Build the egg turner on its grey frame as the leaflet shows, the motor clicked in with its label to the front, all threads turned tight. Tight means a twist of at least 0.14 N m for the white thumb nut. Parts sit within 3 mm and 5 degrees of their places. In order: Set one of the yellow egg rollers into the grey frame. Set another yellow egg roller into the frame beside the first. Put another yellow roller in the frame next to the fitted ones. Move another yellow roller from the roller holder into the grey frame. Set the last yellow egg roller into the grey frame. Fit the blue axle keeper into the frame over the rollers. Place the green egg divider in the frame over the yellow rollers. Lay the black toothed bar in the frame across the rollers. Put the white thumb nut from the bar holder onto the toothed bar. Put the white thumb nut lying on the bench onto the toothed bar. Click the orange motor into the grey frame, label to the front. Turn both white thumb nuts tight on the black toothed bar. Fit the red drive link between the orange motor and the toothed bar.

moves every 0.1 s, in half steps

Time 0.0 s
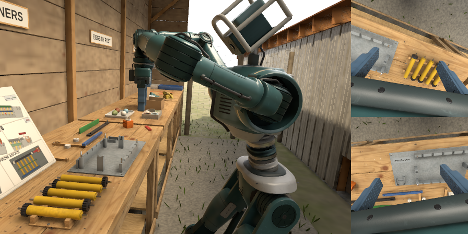C512 R467527554499600500505500400110e532472594 L471540465501600500505500400110e497498396

hold
B501498500
B503494500
B506488500
B509482500
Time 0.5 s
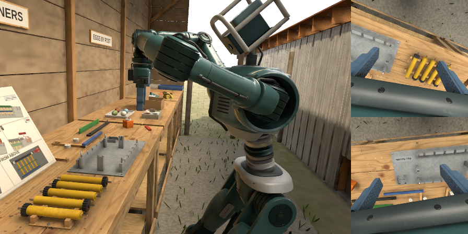C512 R466527558499600500505500400110e530472596 L469540468501600500505500400110e496498398

B512477499
B515473499
B517469499
B518466500
B519464500
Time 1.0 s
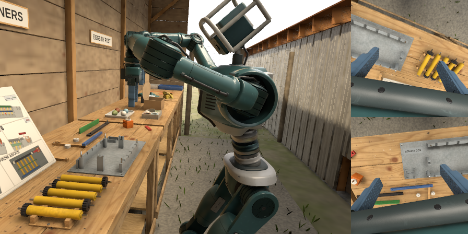C512 R456527573499600500505500400110e522472611 L460540484501600500505500400110e487498413

B519464500
B519464499
B518465499
B517467499
B516470500
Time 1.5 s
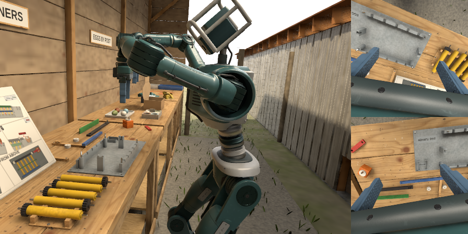C512 R446527592499600500505500400110e511472629 L449540502501600500505500400110e476498431

B514475500
B511480500
B508485499
B505490499
hold
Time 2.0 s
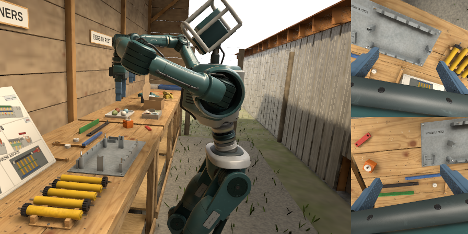C512 R441527601499600500505500400110e506472639 L444540511501600500505500400110e470498441

hold
hold
hold
hold
hold
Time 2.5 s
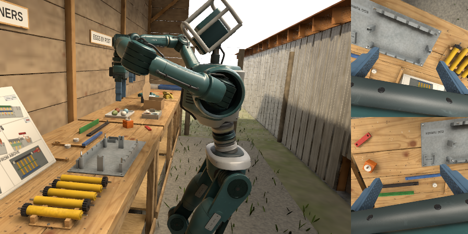C512 R441527600499600500505500400110e506472639 L444540511501600500505500400110e470498441

R501498503500502500500
R500496511499504502500
R500496522497510503500
R499494532494514504500
R499492543492518503500e526512522
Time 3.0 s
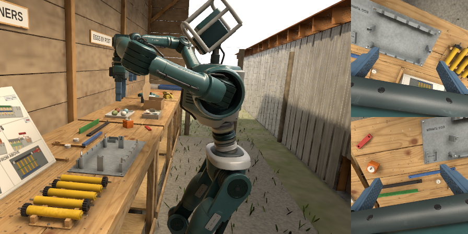C512 R441526606497600497496497400110e508473642 L444540511501600500505500400110e470498441

R501492555491524505500e533516525
R504492562489528506500e539524532
R507496570485530505500e541532537
R510502574483532504500e542538539
R511512576481536503500e543548542
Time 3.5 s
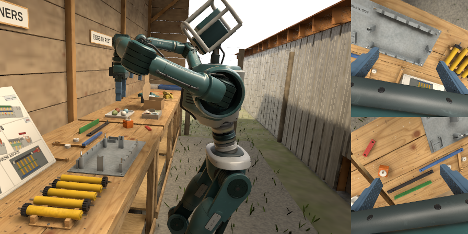C512 R442525624490598485470483406110e518481651 L444539511501600500505500400110e470498441

R512520575478536501500e541558541
R514532571474536500500e538568540
R512542564472536499500e532578537
R508554549469532496500
R500564535468528493500
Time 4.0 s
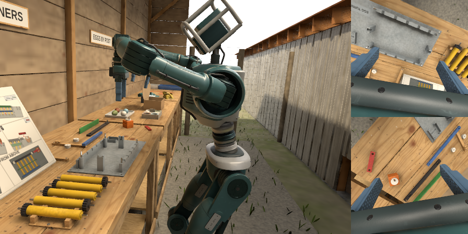C512 R445536640484592463443461428110e527500661 L444540511501600500505500400110e470498441

R495574517467526490500e497594523
R485578500466522488500e487600516
R474584480468520484500e466596508
R463588465472518479500e454592500
R456588451476518475500e441584490
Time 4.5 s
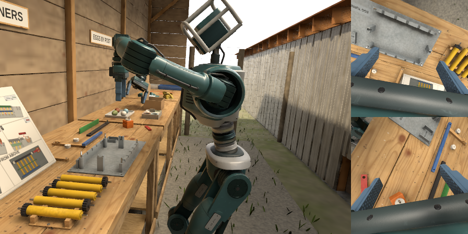C512 R439558637487580441424454454110e521525665 L444539511501600500505500400110e470498441

R448582439481518473500e432568482
R446580432489518469500e428556476
R445576429496518468500e426540471
R445570429502518468500e423526467
R447562430510516472500e424516464
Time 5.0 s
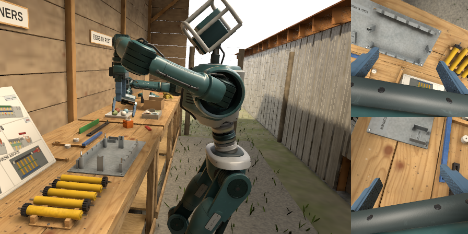C512 R424578618500578437407476471110e501539658 L444540511501600500505500400110e470498441

R451554431515516474500e425504462
R452544434518514477500e426496458
R454534439524514480500e428488454
R455526446526514485500e434480455
R458518456529514488500e441472455
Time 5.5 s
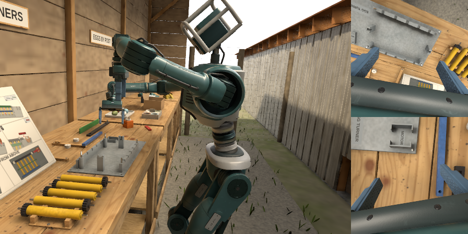C512 R412588602508588453402499481110e482537646 L444540511501600500505500400110e470498441

R459510468529514493500e446466458
R458502476529514497500e452466458
R459496483530512500500e461464460
R462490488530512502500e463464458
R466486494526512505500e471466466
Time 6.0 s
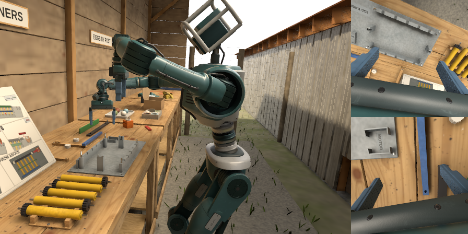C512 R401587597506597478400505494110e469528634 L444539511501600500505500400110e470498442

R470486498524510506500e478466471
R473486502521510507500e482472475 Le502502501
R475482503517508507500e483474478
R482486501513506505500
R487488501509504504500
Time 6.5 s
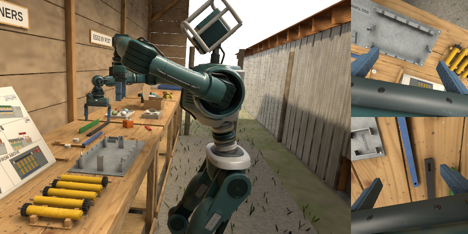C512 R395583597500600493400500502110e465521628 L444539511501600500505500400110e470498441

R493494501
R497498503502502501500
hold
hold
R501500498500500500460 L495516476500502500460
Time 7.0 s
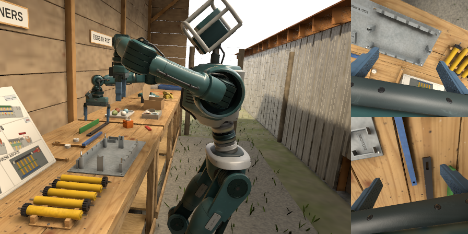C512 R394583597499600495400499503110e464521627 L444540510501600500505500400110e470498441

R500500500500500500460 L489536450500504500460
R500500500500500500460 L481558421500504500460
R500500500500500500460 L477572399500506500460
R500500500500500500460 L475578390500508500460
R501500498500500500460 L476578388500508500460
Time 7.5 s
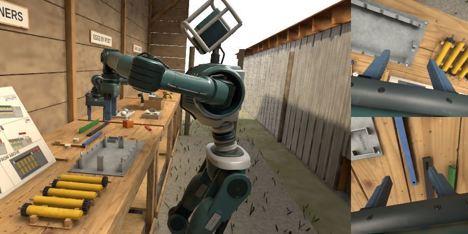C512 R394583597499600495400499503065e464521627 L439557486501600500499500400067e477509425

R500500500500500500464 L475580390500506500500
L475580390500506500500
L475578390498506499500
L476578392498506499500e544526462
L481584412500506500500
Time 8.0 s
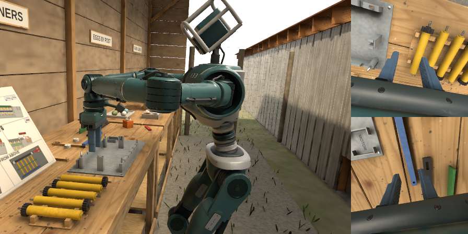C512 R394583597499600495400499503034e464521627 L433579457502600500493500400041e490520411

L484584435499504502500
L492572466
R500500500 L497552488
L500526500
hold
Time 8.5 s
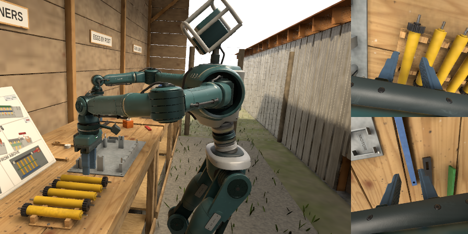C512 R394583597499600495400499503034e464521627 L431593451501600500492500400041e492525409

hold
L500500500
L500502500
L500512500
L500524500500502500500
L498536499
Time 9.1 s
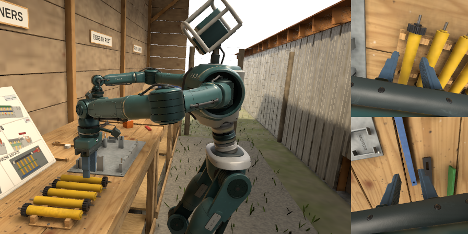C512 R394583597499600495400499503034e464521627 L431596451501600500491500400041e492526409

L499540497
L500534500
L500524500
L500512500
hold
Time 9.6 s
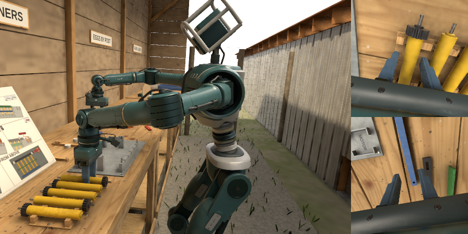C512 R394583597499600495400499503034e464521627 L431603451501600500491500400041e492529410

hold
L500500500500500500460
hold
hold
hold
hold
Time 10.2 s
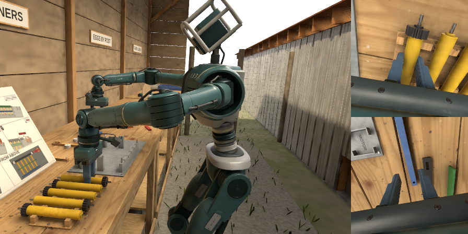C512 R394583597499600495400499503034e464521627 L431603451501600500491500400022e492529410

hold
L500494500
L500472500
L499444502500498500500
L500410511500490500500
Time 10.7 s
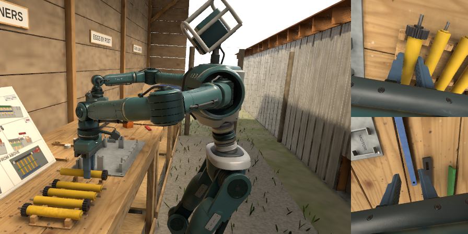C512 R394583597499600495400499503034e464521627 L431595451501600500492500400023e492527409

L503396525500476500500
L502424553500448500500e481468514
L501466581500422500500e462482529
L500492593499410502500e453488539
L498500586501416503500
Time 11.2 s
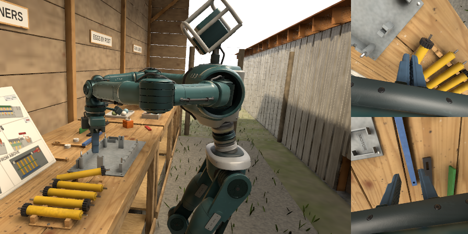C512 R394583597499600495400499503034e464521627 L431581469499600499549500413000e485521415

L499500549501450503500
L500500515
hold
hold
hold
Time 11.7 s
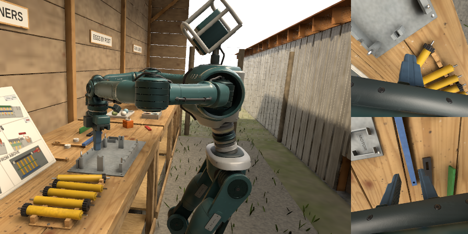C512 R394583597499600495400499503034e464521627 L431581473499600499561500421000e482521417

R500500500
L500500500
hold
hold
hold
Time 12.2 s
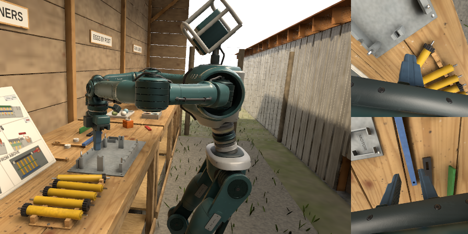C512 R394583597499600495400499503034e464521627 L431581473499600500561500421000e482521417

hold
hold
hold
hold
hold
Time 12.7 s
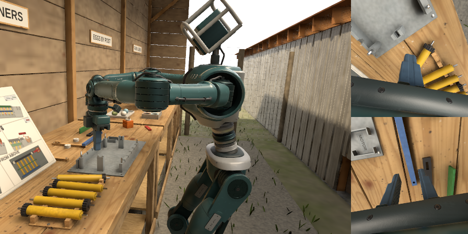C512 R394583597499600495400499503034e464521627 L431581473499600500561500421000e482521417

hold
hold
L496502479497510503540
R502502501 L491504455495522507500
L485508433493532510500
R502500501 L482512423493538510500
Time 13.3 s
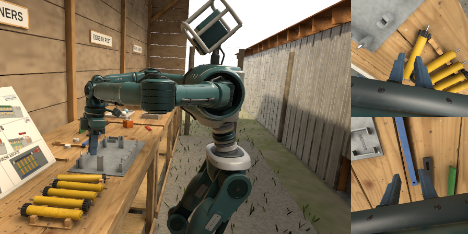C512 R394583597499600495400499503034e464521627 L429583462493600497546500411024e486521414

L487520443494528508500
L494524474497514503500
R499500502498500499500 L498516495
L500506500
hold
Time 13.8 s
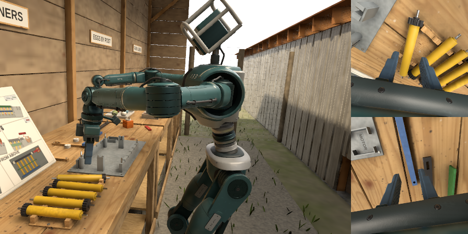C512 R394583597499600494400499503034e465521627 L428586457491599495537499407040e490523411

hold
L500528500501500503500
L500556500
L501570498
L500564500
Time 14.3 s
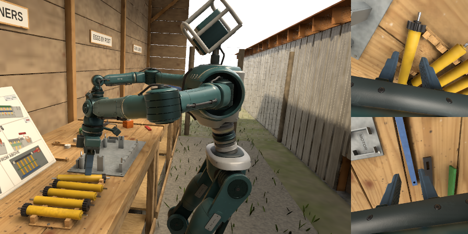C512 R394583597499600494400499503034e465521627 L428598456490599496537500407040e490527411

L500552500
L500534500499498502500
L500516500
L502506501500500500500
L500500500
hold
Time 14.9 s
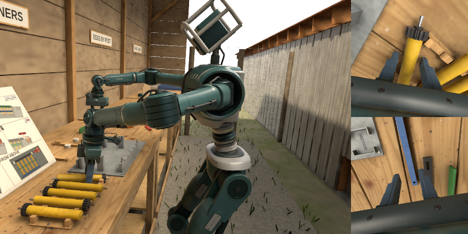C512 R394583597499600494400499503034e465521627 L428604456489599496537500407040e489530412

hold
hold
L500500500500500500460
hold
hold
hold
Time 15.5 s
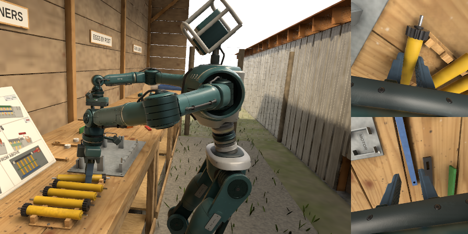C512 R394583597499600494400499503034e465521627 L428604456489599496537500407023e489530412

hold
hold
L500484500
L500456500e504478495
L500420506500494500500e502464496
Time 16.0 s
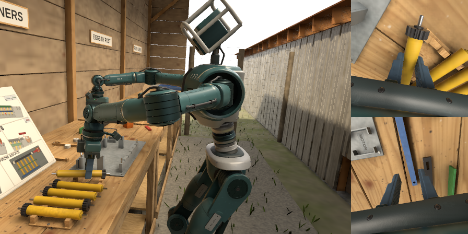C512 R394583597499600494400499503034e465521627 L428598456489599496538500407022e490528411

L501390518500484500500e497454503
L503402545501460498500
L504444578501430498500
L505482602501408498500
L506498609503402499500
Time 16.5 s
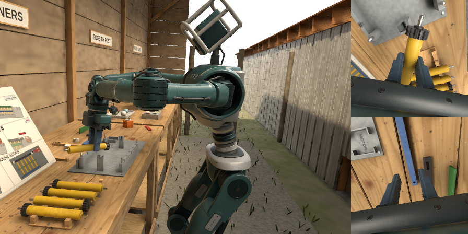C512 R394583597499600494400499503034e465521627 L429581474494599491581500441022e481520419

L506500609503400499500
L507502612503400499500
L505502611504400502500e446500586
L505500611504400502500e456496584
L506500609504402502500
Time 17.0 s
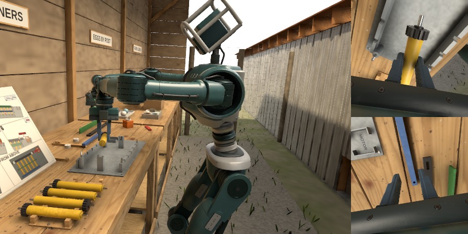C512 R394583597499600494400499503034e465521627 L430581504503600491596500528022e466520440

L505500611504400502500
L505498613504400502500
L505500613502400501500
L504506610501402503500
L502514607501402503500
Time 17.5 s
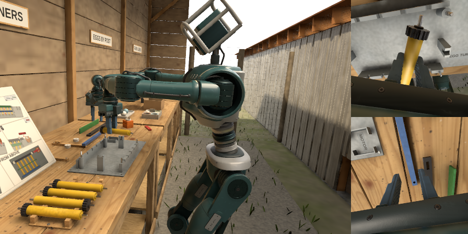C512 R394583597499600494400499503034e465521627 L431582533507600497538500593022e459522465

L502532583501424503500
L501554548501456503500
L501562518502482501500
L501550503
L498532499
